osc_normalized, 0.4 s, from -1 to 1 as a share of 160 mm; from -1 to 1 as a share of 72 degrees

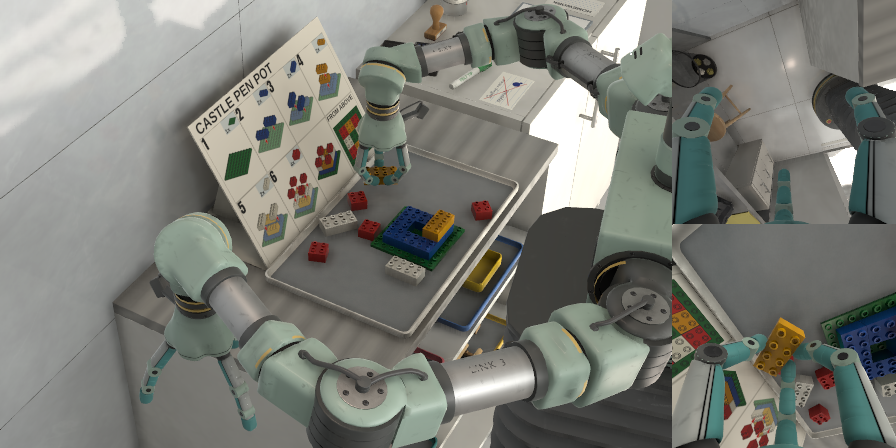R 531 -403 861, 1 -3 -100, -36 93 -3, 27, tips 0 -30 147, 12 12 143, -11 12 143. L 552 329 1058, 0 0 -100, 0 -100 0, 142, tips 0 82 147, 71 -41 147, -71 -41 147. Base. Camera 88 1199 2171, 24 -72 -65, -95 -31 0

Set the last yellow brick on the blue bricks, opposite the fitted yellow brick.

[-0.278, 0.382, 0.027, -0.008, -0.005, 0.447, 0.84, 0.000, 0.000, 0.000, 0.001, -0.008, 0.001, -0.004, -0.006, 0.006, 0.000, 0.000, 0.000, 0.000, 0.000, 0.000, -1.00, 0.000, 0.000, 0.000, 0.000, 0.000, 0.000, 0.000, 0.000, 0.000, 0.000, 0.000, 0.000]
